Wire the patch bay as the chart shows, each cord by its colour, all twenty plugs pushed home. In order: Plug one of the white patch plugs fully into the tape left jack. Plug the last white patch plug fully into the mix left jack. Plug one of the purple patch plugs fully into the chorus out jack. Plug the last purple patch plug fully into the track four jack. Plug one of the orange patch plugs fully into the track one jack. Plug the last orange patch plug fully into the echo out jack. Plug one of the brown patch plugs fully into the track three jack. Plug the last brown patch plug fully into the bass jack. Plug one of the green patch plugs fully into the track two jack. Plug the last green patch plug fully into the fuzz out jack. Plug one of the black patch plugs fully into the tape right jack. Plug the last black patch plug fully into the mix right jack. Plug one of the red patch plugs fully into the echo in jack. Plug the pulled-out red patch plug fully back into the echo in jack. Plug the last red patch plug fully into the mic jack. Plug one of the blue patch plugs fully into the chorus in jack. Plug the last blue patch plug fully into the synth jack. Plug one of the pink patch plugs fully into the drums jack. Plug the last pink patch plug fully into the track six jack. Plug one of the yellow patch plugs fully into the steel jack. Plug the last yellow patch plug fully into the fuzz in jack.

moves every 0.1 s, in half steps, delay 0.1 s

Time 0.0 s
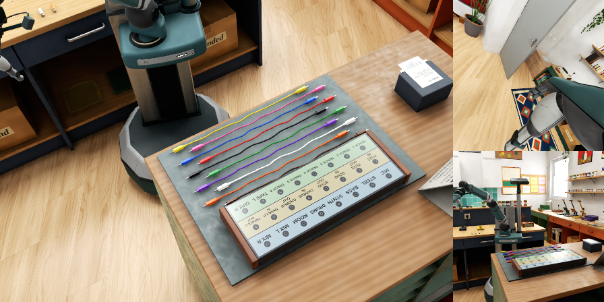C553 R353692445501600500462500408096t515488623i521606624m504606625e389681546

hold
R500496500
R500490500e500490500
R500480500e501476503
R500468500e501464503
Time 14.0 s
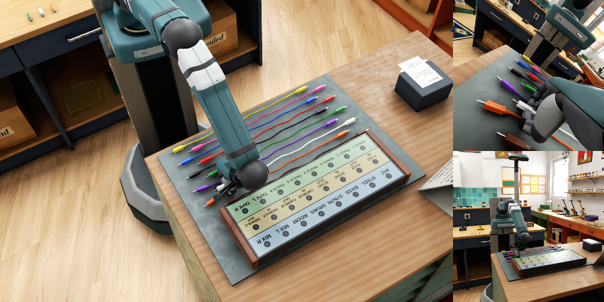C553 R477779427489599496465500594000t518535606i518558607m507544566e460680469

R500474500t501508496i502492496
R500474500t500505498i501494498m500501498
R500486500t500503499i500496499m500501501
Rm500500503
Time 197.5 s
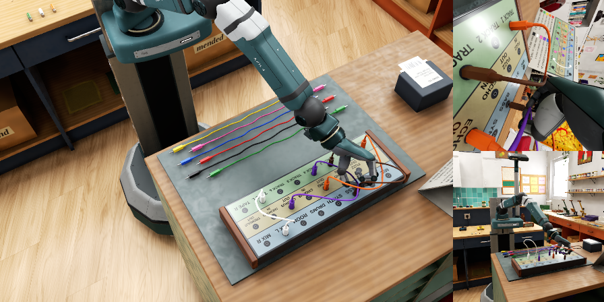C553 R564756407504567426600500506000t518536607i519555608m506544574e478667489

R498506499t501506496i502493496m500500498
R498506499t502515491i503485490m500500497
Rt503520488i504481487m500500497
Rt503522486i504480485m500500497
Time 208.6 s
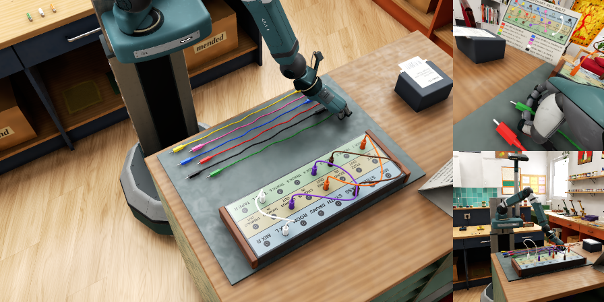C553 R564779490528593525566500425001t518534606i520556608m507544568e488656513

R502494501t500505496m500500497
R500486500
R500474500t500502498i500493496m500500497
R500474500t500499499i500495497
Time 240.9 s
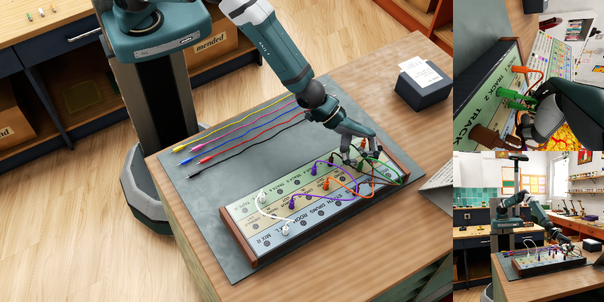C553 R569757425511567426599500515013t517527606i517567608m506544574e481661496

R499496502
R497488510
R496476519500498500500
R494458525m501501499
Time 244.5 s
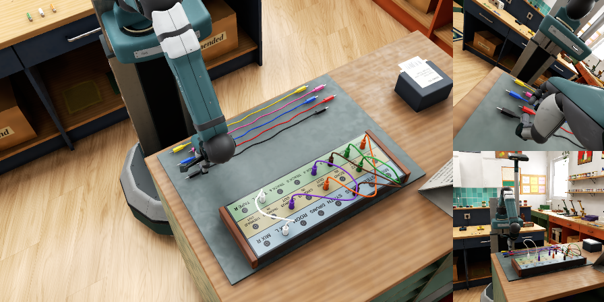C553 R460768439488599497473500596013t517527606i517567608m507544574e450655474

R477550494500506500500
R486550495
R496540499
R499530502
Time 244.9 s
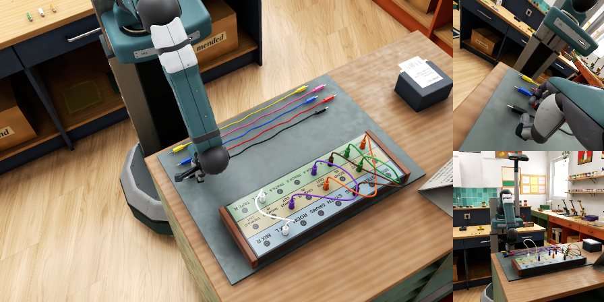C553 R457777438488599497475500597013t517527606i517567608m507544574e449662470

R500518500
R500510500
R500504500
hold
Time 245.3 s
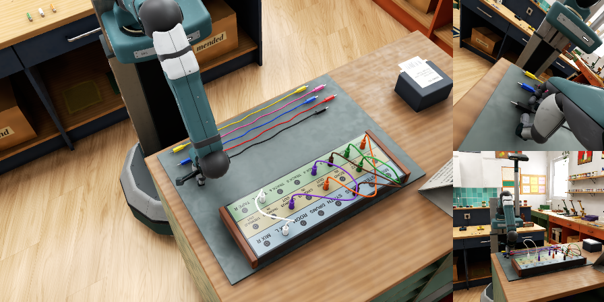C553 R457780438488599497475500597013t517527606i517567608m507544574e450664469

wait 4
R500500500
hold
hold
R500502500t500505500i500495500
hold
hold
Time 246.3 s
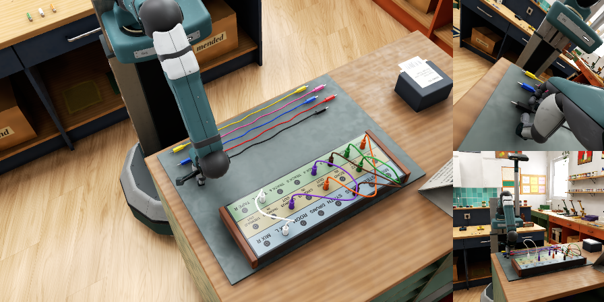C553 R457780438488599497475500597008t517530606i518564608m507544574e450664469

Ri500495500
hold
Rt500498500i501495500
Ri500499500
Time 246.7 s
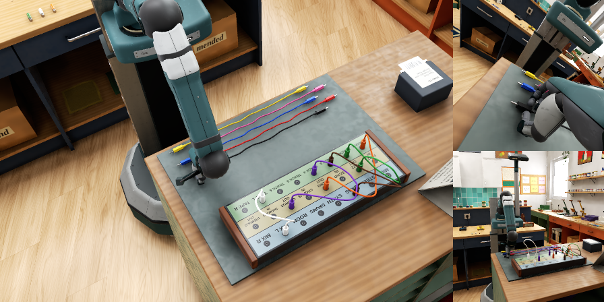C553 R457780438488599497475500597005t517531606i518559608m507544574e450664469

Rt501503498i501497498m500500499
Rt501508497i501494496m500500497
Rt501510496i502491495
Ri501492496m500500497
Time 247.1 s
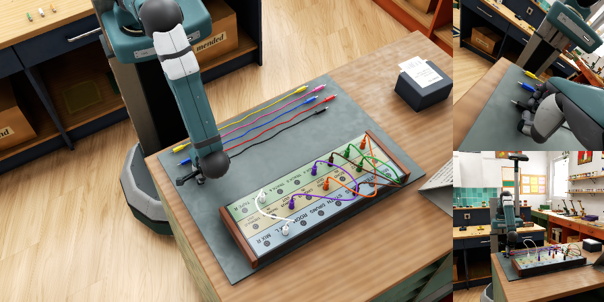C553 R457780438488599497475500597002t518533605i519557606m507544572e450664469

Rt501509496i502491496m500500497
Rt500510496i501491497m500500497
Rm500500497
R500498500i501491496m500500497
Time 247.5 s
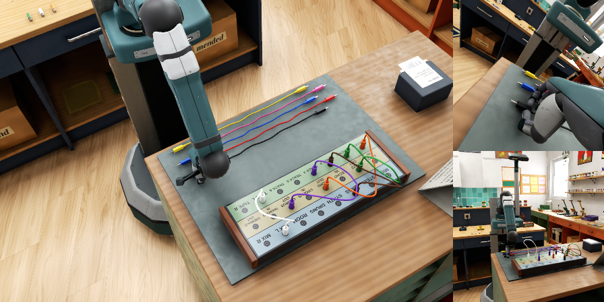C553 R457780438488599497475500597001t518534606i519557607m507544568e450664469

R500494500
R500484500t501510495m500500497
R500472500
R499474502
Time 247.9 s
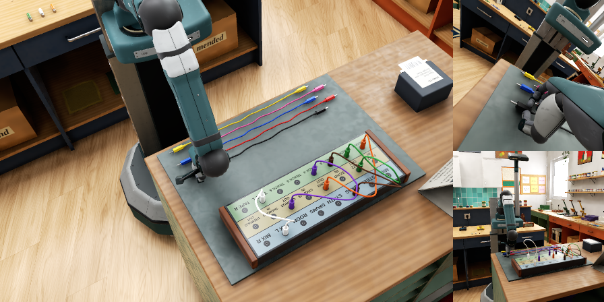C553 R457776438488599497475500597001t518534606i519557607m507544564e449661470

R499486502m500501498
hold
hold
R500468500492506501500
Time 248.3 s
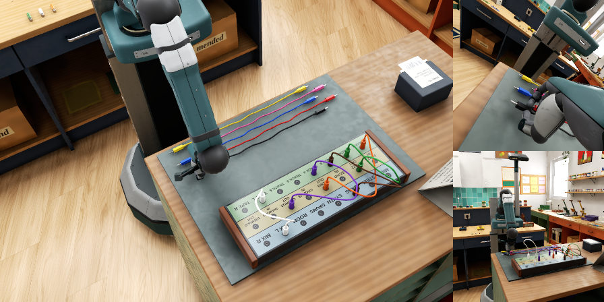C553 R457774439488599497475500597002t518534606i519557607m507545563e449660471

R500432503483510503500
R500400503477516501500
R502386504472520502500
R506386502458530500500
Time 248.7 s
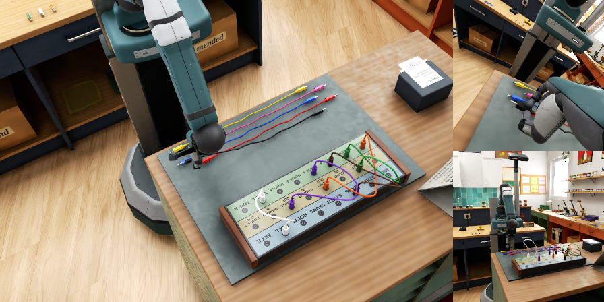C553 R457756438486597482485516598002t518534606i519557607m507545563e445643481

R512398501446540496500
R516424499443548491500
R521448495444550485500
R521468491445552478500
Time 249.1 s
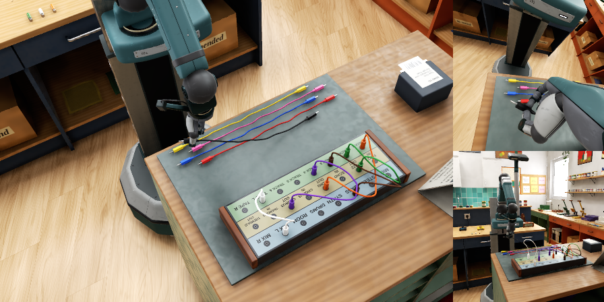C553 R461739437480584450518553583002t518534606i519557607m507545563e439625500

R521478491446552472500
R523486492451552465500
R526492491454550460500
R527496490458548456500
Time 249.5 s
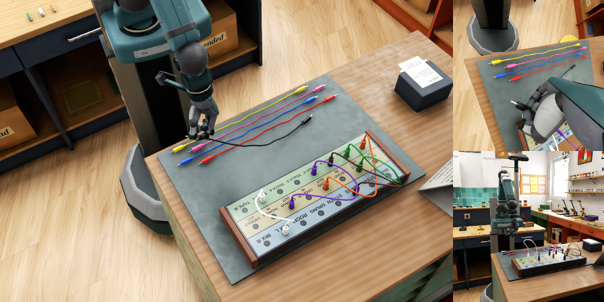C553 R465735434475568431558568545002t518534606i519557607m507545563e434618512

R527498490461546451500
R529498486462544446500
R530500482466540441500
R537504472468538438500
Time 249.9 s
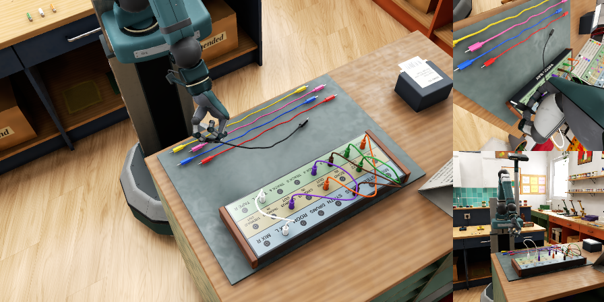C553 R470734430474558422589545504002t518534606i519557607m507545563e434617514

R543506460472532436500
R556514434476524444500
R567524408481516455500
R573538390488510469500
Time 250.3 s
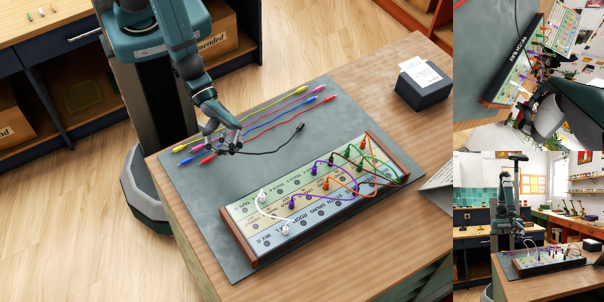C553 R481736417481553417598505481002t518534606i519557607m507545563e442626500

R568550389491506481500
R546564410494504491500
R525574434498504496500
R507568459498502499500
